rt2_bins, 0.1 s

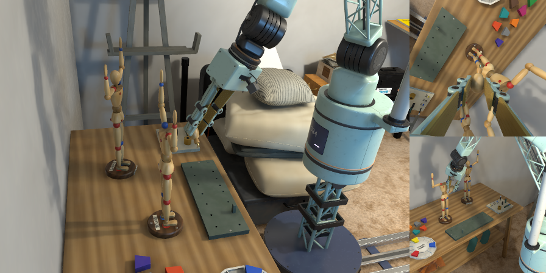R 726 221 368, 43 -15 -89, 82 47 32, 34. Camera 1000 1130 889, -27 -82 -50, -96 28 7

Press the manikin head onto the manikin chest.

0 131 129 137 116 122 134 255
